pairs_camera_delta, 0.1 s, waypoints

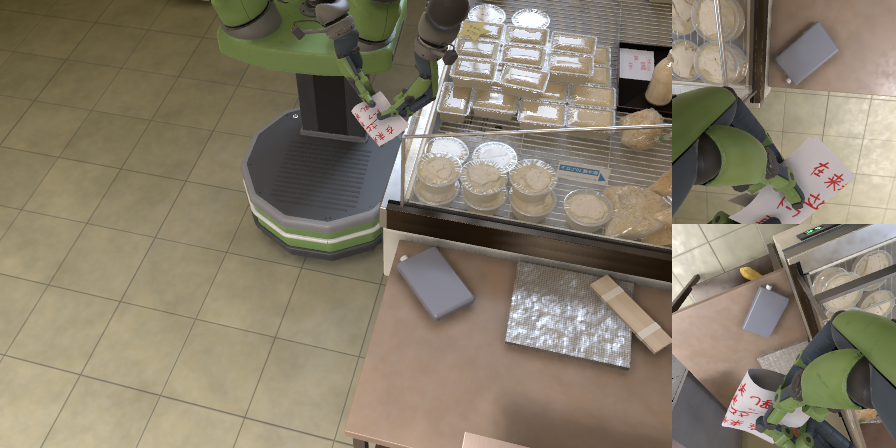R 73 -253 1483, 44 84 -31, 17 26 95, 0, tips 17 36 146, 16 50 145, 7 35 68. L 102 -223 1473, -76 60 27, -55 -35 -76, 0, tips 16 -33 146, 14 -47 145, 6 -35 76. Camera 2183, -6 -62 -79

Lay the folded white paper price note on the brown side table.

R: position x=+0 y=+0 z=-3 rotation rx=-0.2 ry=-0.1 rz=+0.2 grip=+12 thumb thumb_x=-2 thumb_y=-21 thumb_z=+1 index index_x=-1 index_y=+17 index_z=-1 middle middle_x=+0 middle_y=-3 middle_z=+8 | L: position x=+0 y=+0 z=+0 thumb thumb_x=+0 thumb_y=-17 thumb_z=-2 index index_x=+3 index_y=+18 index_z=-9 middle middle_x=+0 middle_y=+0 middle_z=-3
